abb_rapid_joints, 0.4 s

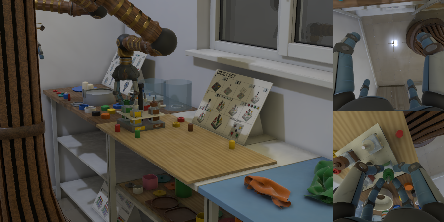R joints 20 54 -105 106 51 -88 -16, 454 88 137, 0 0 -100, -29 96 0, 43, tips 0 -31 179, 32 0 179, 0 32 179, -31 0 179. L joints 20 68 101 131 -66 -96 -21, 111 655 309, 0 0 -100, 66 -75 0, 195, tips 0 110 179, 110 0 179, 0 -110 179, -110 0 179. Torso joints 561. Base. Camera -548 -2062 698, 48 84 -25, 87 -49 0
T_ROB_R: MoveAbsJ [20.2,53.5,-105.1,105.5,50.7,-87.7,-15.8], vmax, fine, tool0;
T_ROB_R: g_MoveTo 43.5;
T_ROB_R: Set_thumb [0.0,-31.4,178.9];
T_ROB_R: Set_index [31.7,-0.2,178.8];
T_ROB_R: Set_middle [-0.3,31.7,178.6];
T_ROB_R: Set_ring [-31.5,-0.2,178.8];
T_ROB_L: MoveAbsJ [20.5,67.9,100.8,130.5,-66.0,-96.4,-20.5], vmax, fine, tool0;
T_ROB_L: g_MoveTo 195.4;
T_ROB_L: Set_thumb [0.0,109.7,178.9];
T_ROB_L: Set_index [109.7,0.0,178.9];
T_ROB_L: Set_middle [0.0,-109.8,178.8];
T_ROB_L: Set_ring [-109.8,0.0,178.8];
Set_torso [561.4];
Set_base [0.0,0.0,0.0];

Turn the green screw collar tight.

T_ROB_R: g_MoveTo 29.6;
T_ROB_R: Set_thumb [0.0,-23.7,179.0];
T_ROB_R: Set_index [23.6,-0.2,179.0];
T_ROB_R: Set_middle [-0.3,24.2,178.7];
T_ROB_R: Set_ring [-23.4,-0.2,179.0];
